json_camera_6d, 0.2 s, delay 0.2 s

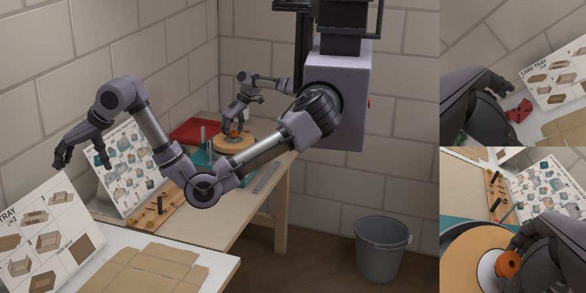R 57 -59 2515, 1 90 43, -87 22 -44, 35, tips 15 20 124, 23 71 125, 5 70 125, -12 42 56, -28 39 51. L -337 43 1493, 1 90 43, 97 9 -22, 96, tips 15 12 123, 26 -105 124, 5 -106 125, -16 -106 122, -40 -102 103. Base. Camera 1202, -1 -90 -43
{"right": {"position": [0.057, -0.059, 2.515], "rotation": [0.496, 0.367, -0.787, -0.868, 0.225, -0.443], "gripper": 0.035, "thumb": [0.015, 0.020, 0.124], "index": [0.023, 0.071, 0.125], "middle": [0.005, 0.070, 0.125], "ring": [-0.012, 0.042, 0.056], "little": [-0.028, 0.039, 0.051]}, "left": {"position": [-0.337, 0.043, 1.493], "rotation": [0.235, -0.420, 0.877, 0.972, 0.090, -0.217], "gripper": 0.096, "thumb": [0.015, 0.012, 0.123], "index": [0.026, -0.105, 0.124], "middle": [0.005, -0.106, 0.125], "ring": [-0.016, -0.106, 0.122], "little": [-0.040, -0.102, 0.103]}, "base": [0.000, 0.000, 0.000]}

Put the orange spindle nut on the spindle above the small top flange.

{"right": {"position": [0.056, -0.058, 2.514], "rotation": [-0.147, 0.427, -0.892, -0.989, -0.050, 0.139], "gripper": 0.020, "thumb": [0.016, 0.032, 0.122], "index": [0.023, 0.065, 0.124], "middle": [0.005, 0.064, 0.123], "ring": [-0.012, 0.042, 0.056], "little": [-0.027, 0.039, 0.052]}, "left": {"position": [-0.337, 0.043, 1.493], "rotation": [0.234, -0.419, 0.877, 0.972, 0.090, -0.217], "gripper": 0.096, "thumb": [0.015, 0.012, 0.123], "index": [0.026, -0.105, 0.124], "middle": [0.005, -0.106, 0.125], "ring": [-0.016, -0.106, 0.122], "little": [-0.040, -0.102, 0.103]}, "base": [0.000, 0.000, 0.000]}
